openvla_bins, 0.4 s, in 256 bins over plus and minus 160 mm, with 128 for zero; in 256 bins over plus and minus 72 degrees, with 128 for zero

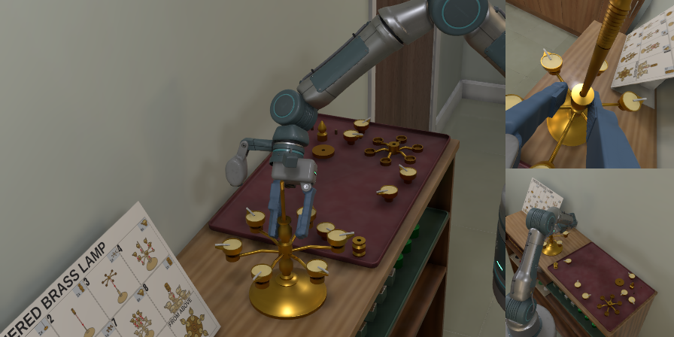R 48 125 1652, -14 97 -21, -96 -9 25, 37. Base. Camera 1961, -6 -86 -51

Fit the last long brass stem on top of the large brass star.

128 115 131 128 128 128 111 128 128 128
